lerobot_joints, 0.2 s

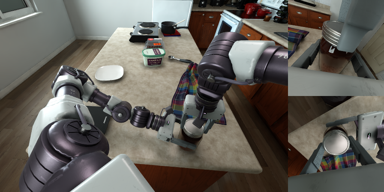R joints 119 -19 -108 80 -66 32 157, 431 163 1032, 0 0 -100, -58 82 0, 72. L joints 47 76 -92 127 15 8 -126, 438 152 979, 53 -83 -17, -85 -53 -1, 82. Torso joints 736. Camera 109 68 1453, 47 56 -68, 76 -65 0
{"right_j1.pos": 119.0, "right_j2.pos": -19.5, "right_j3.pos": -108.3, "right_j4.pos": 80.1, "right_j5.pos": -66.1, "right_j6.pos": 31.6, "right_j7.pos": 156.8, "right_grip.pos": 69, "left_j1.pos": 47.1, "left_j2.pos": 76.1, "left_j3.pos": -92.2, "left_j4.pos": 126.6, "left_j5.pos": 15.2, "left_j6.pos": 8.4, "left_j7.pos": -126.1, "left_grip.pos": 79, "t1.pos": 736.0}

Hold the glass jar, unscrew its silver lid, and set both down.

{"right_j1.pos": 120.8, "right_j2.pos": -19.7, "right_j3.pos": -110.0, "right_j4.pos": 80.7, "right_j5.pos": -63.5, "right_j6.pos": 33.3, "right_j7.pos": 143.7, "right_grip.pos": 61, "left_j1.pos": 47.1, "left_j2.pos": 76.2, "left_j3.pos": -92.2, "left_j4.pos": 126.6, "left_j5.pos": 15.1, "left_j6.pos": 8.6, "left_j7.pos": -126.1, "left_grip.pos": 70, "t1.pos": 736.2}
